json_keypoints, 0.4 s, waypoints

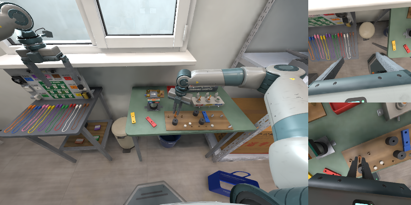R 555 -208 60, 0 0 -100, -59 -81 0, 16. L 626 395 292, 0 0 -100, 0 -100 0, 128. Base. Camera 137 -9 590, 70 -9 -71, -12 -99 0
{"right": {"points": [555.6, -208.4, 179.9, 565.5, -194.0, 59.9, 544.6, -222.7, 60.0]}, "left": {"points": [625.8, 394.6, 412.4, 625.6, 320.7, 292.3, 625.6, 468.7, 292.4]}, "base": [0.0, 0.0, 0.000]}

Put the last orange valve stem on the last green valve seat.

{"right": {"points": [555.0, -208.0, 180.0, 560.9, -200.3, 59.9, 549.2, -216.5, 60.0]}, "left": {"points": [625.7, 393.9, 412.6, 625.7, 320.0, 292.5, 625.7, 468.0, 292.7]}, "base": [-0.5, 0.4, 0.000]}
